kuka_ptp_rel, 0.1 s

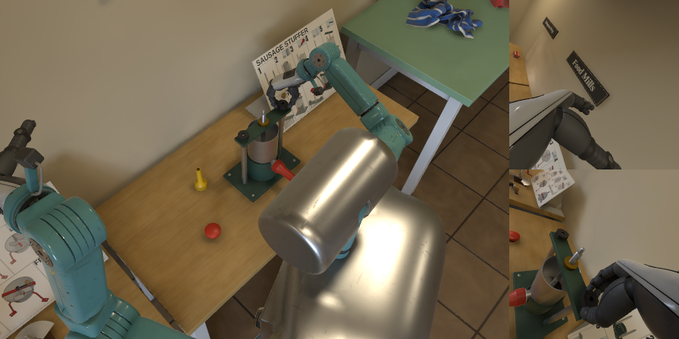R joints -14 52 47 99 73 -83 -29, 344 -571 1033, 0 0 -100, 98 19 0, 25, tips 14 25 124, 24 66 126, 6 65 126. L joints 90 3 -8 102 17 -106 104, 541 131 1561, 64 -76 -11, -75 -65 14, 96, tips 15 12 123, 21 -106 124, 4 -106 125. Torso joints 395. Base. Camera 44 336 2048, 23 -52 -82, -92 -40 0

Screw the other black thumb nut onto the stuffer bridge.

R: PTP_REL {A1 -0.31, A2 -0.60, A3 0.14, A4 1.56, A5 -2.24, A6 0.23, A7 3.69}
R: GRIP(10.9)
